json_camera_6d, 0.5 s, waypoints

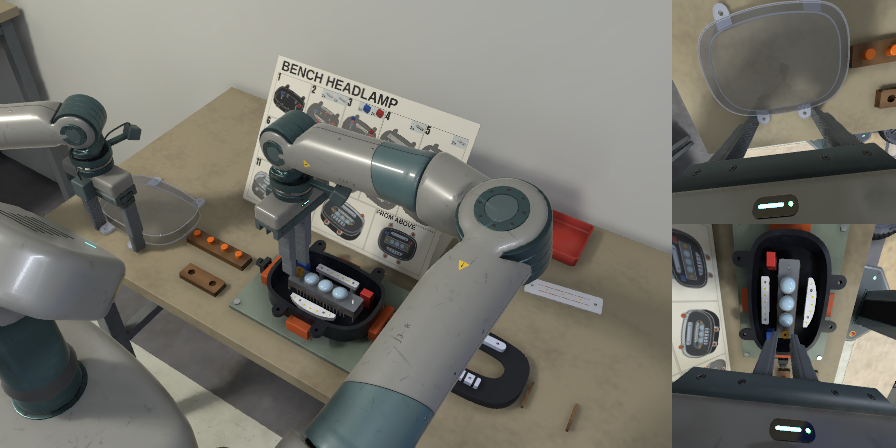R -70 66 1032, -2 72 70, -61 54 -58, 23. L -422 18 1154, -1 72 70, 84 39 -38, 98. Camera 840, 2 -72 -70
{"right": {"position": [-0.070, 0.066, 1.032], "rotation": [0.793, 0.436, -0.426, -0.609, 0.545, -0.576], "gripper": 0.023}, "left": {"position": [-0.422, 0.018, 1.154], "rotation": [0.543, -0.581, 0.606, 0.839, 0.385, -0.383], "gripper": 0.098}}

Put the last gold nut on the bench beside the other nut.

{"right": {"position": [-0.066, 0.075, 1.037], "rotation": [0.757, 0.466, -0.458, -0.653, 0.519, -0.551], "gripper": 0.023}, "left": {"position": [-0.422, 0.017, 1.154], "rotation": [0.543, -0.583, 0.604, 0.840, 0.385, -0.383], "gripper": 0.087}}
